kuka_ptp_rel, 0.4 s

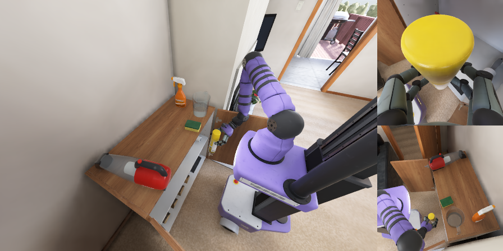R joints 55 66 -5 131 87 50 -114, 324 -102 672, 47 59 -65, 78 -62 0, 46, tips 19 -31 147, 18 31 146, -18 31 146, -18 -31 146. Torso joints 496. Camera 228 490 1392, 33 -63 -71, -88 -47 0

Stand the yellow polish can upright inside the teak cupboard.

PTP_REL {A1 -0.71, A2 8.03, A3 5.23, A4 -6.41, A5 12.30, A6 -0.49, A7 -1.62}
GRIP(31.3)
